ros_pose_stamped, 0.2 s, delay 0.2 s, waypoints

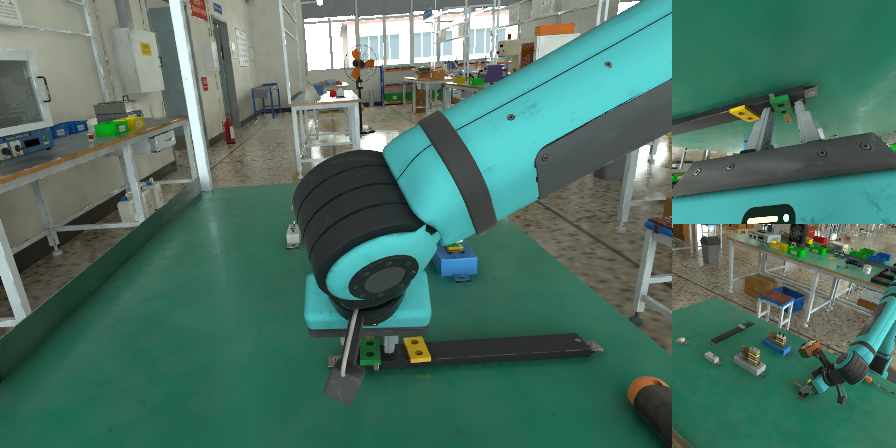R 768 -20 26, 7 -57 -82, 99 12 0, 31. Base. Camera 714 396 314, 18 -93 -33, -98 -17 -6
pose: {position: {x: 0.7680, y: -0.0202, z: 0.0258}, orientation: {x: 0.633, y: 0.713, z: -0.201, w: 0.225}}
gripper: {position: 0.0311}
base: {forward: 0.0000, left: 0.0000, turn_left: 0.000}

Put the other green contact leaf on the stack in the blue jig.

pose: {position: {x: 0.7665, y: -0.0238, z: 0.0595}, orientation: {x: 0.633, y: 0.713, z: -0.201, w: 0.224}}
gripper: {position: 0.0155}
base: {forward: 0.0000, left: 0.0009, turn_left: 0.000}
